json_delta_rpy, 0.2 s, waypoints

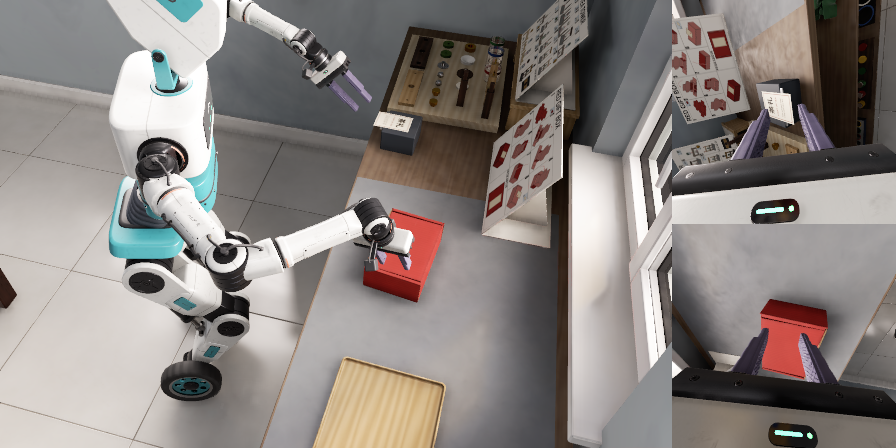R 585 -360 156, 31 26 -91, -87 47 -16, 52. L 579 302 142, 68 -28 -68, -63 26 -73, 49. Base. Camera 346 -1272 1298, 7 67 -74, 100 -9 2

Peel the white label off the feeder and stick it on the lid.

{"right": {"position": {"x": 0.3, "y": 0.0, "z": -0.4}}, "left": {"position": {"x": 0.1, "y": -0.1, "z": -0.4}}, "base": {"forward": -0.2, "left": -0.1, "turn_left": 0.0}}
